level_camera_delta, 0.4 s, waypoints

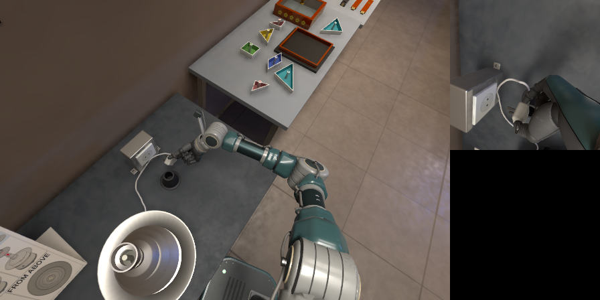R -137 768 360, -88 33 -34, 20 91 37, 21, tips 15 22 124, 15 72 125, 6 45 62, -10 42 56, -22 42 51. Base. Camera 898, 7 88 46, 100 -8 0

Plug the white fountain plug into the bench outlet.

R463512508474501519485t502516496i502484496m500499501r500500500l501500500
